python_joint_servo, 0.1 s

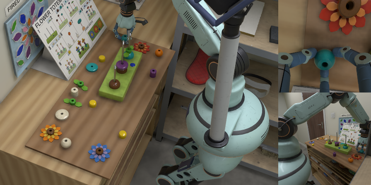R joints 22 48 82 4 44 -104, 522 -227 31, -1 0 -100, 20 98 0, 35, tips 0 -25 146, 22 12 147, -22 13 147. Torso joints 279. Base. Camera -184 1170 1378, 26 -62 -74, -88 -47 8
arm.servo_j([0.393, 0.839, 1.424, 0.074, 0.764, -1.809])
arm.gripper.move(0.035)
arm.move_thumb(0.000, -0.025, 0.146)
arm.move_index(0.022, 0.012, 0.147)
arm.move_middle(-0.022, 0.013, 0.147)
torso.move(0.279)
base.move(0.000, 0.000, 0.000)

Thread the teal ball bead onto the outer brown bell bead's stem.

arm.servo_j([0.394, 0.814, 1.430, 0.072, 0.783, -1.807])
arm.gripper.move(0.019)
arm.move_thumb(0.000, -0.018, 0.144)
arm.move_index(0.011, 0.007, 0.142)
arm.move_middle(-0.012, 0.007, 0.141)
